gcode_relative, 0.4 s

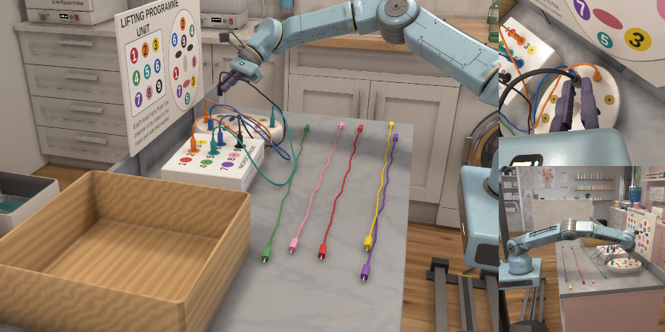R 797 -102 141, 53 63 -57, 77 -64 0, 11. Base. Camera 341 1142 554, 26 -86 -44, -96 -29 0

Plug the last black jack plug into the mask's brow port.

G91 G1 X0.8 Y0.0 Z-49.3 A0.0 B0.0 C0.0 S0.0
